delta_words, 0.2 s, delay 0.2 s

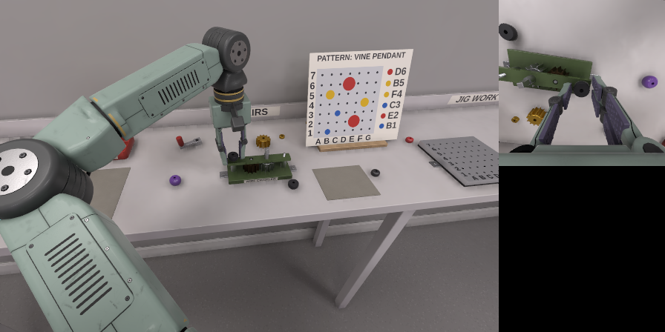R -43 372 479, 0 100 0, -96 0 -27, 35. Camera 445, 0 66 75, 100 0 0

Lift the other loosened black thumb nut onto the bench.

R up 1 cw 3 close 35
